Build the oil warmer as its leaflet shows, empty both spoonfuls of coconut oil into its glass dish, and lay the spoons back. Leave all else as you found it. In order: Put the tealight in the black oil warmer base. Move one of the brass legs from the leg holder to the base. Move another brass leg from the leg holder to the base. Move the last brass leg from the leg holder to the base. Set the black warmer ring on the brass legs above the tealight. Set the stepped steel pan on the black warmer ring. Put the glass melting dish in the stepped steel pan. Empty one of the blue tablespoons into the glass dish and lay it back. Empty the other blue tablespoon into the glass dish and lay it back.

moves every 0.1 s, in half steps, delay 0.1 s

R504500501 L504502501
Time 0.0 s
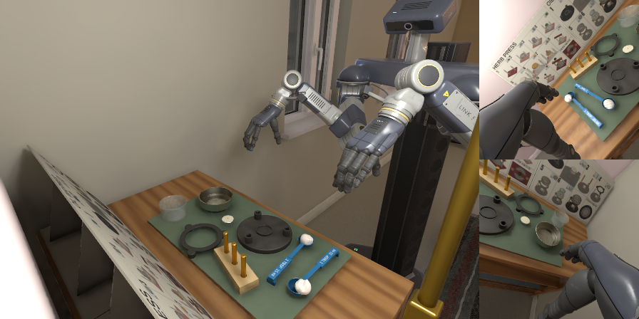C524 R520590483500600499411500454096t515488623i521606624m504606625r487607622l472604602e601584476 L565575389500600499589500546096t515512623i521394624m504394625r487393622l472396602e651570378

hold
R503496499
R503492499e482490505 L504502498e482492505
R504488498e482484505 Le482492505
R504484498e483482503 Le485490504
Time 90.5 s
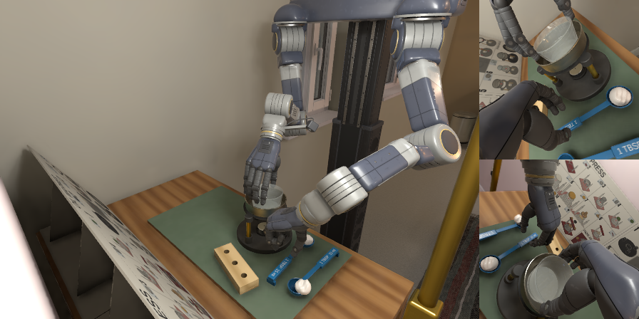C524 R517597414498600499460499409081t516500625i521596626m505596625r488592622l472594608e550578505 L526617381500600500576501435029t515475625i523431625m506431625r490460566l478461559e609562401

R501500502t500498500i500502500m500503500r500503500l500502499
Rt500497500i500503500m500504500r500504500l500503499
Rt500496500i500501501m500504500r500505500l500505498
Ri500503500m500504500r500507500l500506497
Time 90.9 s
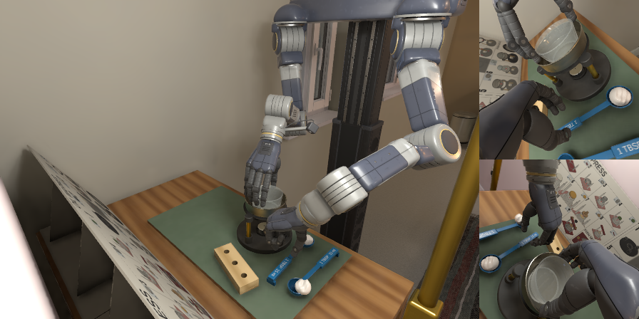C524 R517598413498600499460498409087t516497625i521599625m504599625r488594622l473594607e550578506 L526617381500600500576501435029t515475625i523431625m506431625r490460566l478461559e609562401

R500498503t499497500r500507500l500508496 L501500502t500498500
R501486504t499498500r500505500l499505497 L503508503i500501500m500502500
R498472507t499498499i500502499l499504498 L503520503
R480466520500504500500 L504532505e497500500
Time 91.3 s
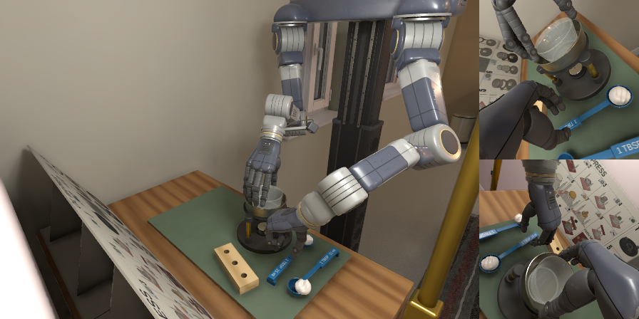C524 R517597414498600499460499409093t515493625i521600626m504603626r488602622l473602604e550578505 L526618381500600500576501435028t515474625i523431625m506431625r490460566l478461559e609562401

R458470538500510500500t500499500 L504536505
R440482553497514500500 L503532503
R429492562497516500500 L501524504t500495500i500503500m500504500
R425496566498518501500e497504518 L500512503t500494500i500504500m500505500
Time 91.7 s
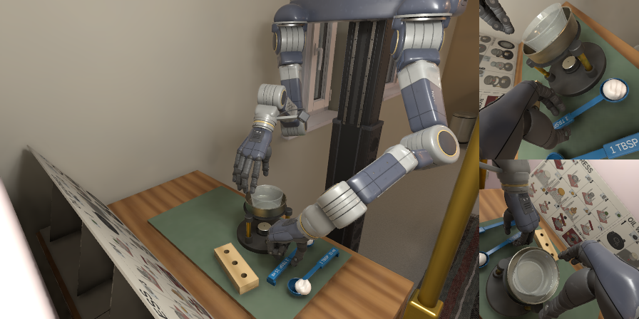C524 R509591420497600499454498411094t515491624i521598626m504603625r488603622l472603603e549579506 L527625381500600501576501436026t515473625i523432625m506433625r490460566l478461559e608562402

R425498566498518501500 Li500504500m500505500
R428498563500518500500 L501500502t500495500i500504500m500505500
R426496565500518500500 Lt500495500i500504500m500505500
R426496565497518500500 Lt500499500i500504500m501500500
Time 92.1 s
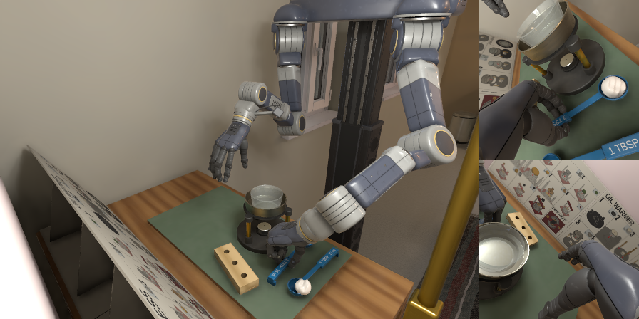C524 R493591434497600498442497418094t515491624i521598626m504603625r488603622l472603603e548580510 L527627381500600500576501435015t515468625i523437625m506438625r490460566l478461559e608563402

R428498563497518500500 Lt500497499i501500500m500501499
R431496561498518501500 Lt501489497i500503499m500505498r500500499l501500499
R439496554498516501500 Lt502480493i499507497m499510496r500500497l501500497
R455498540498512501500 Lt502476490i498511496m499512494
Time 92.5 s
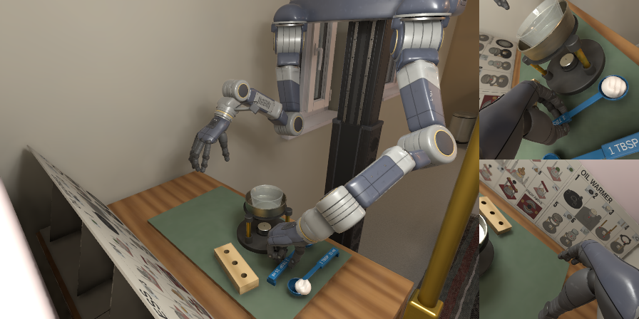C524 R477590447497600497432496427094t515491624i521598626m504603625r488603622l472603603e546580511 L527627381500600500576500435013t515466625i524438625m506438625r490460566l478461559e608563402

R472500526500506500500 Lm499512495r500500497l501500497
R486500514500504500500 Lt502478491r500500497l501499498
Ll501499498
Lr500500497l500500498
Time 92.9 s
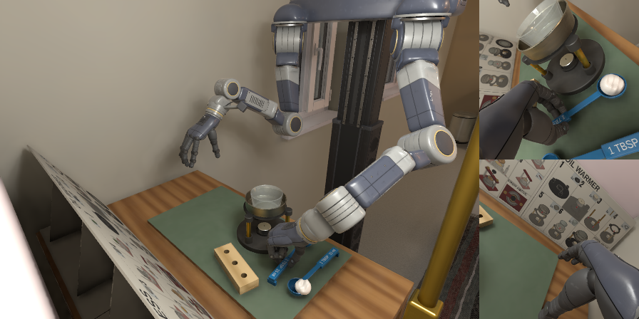C524 R469590453497600496427495431094t515491624i521598626m504603625r488603622l472603603e544580510 L527627381500600500576500435011t515465624i524439625m506439625r490460562l479461555e608563402

hold
Lr500499497l500500498
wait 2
R503500500 Li498511496r500499498l500499499
hold
